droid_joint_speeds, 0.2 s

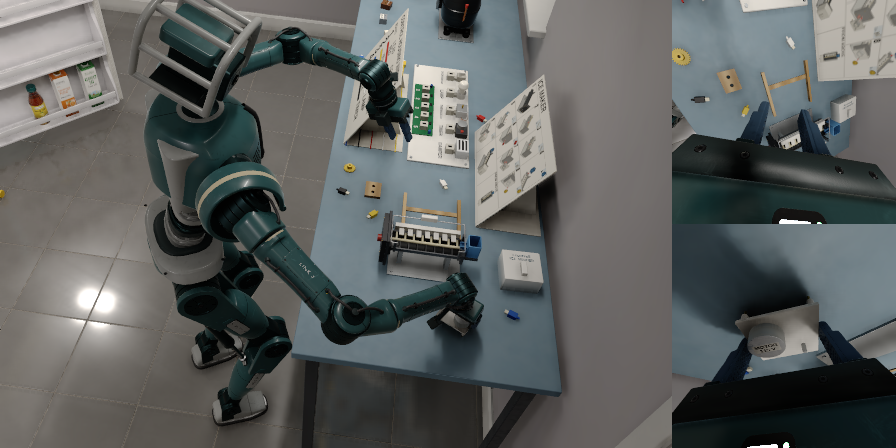R joints 46 60 -54 71 81 -61 -28, 536 -435 30, 30 18 -94, -52 86 0, 87. L joints 87 18 -76 89 68 -85 -76, 550 0 263, 39 -18 -90, 50 -78 37, 40. Torso joints 422. Base. Camera -149 -1064 1371, 29 58 -76, 92 -38 6

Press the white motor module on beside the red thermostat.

[0.04, 0.06, 0.02, 0.10, -0.02, -0.06, 0.04, 0.29, 0.00, 0.00, 0.00, 0.01, 0.00, 0.00, 0.00, 0.63, 0.000, 0.000, 0.000, 0.00]
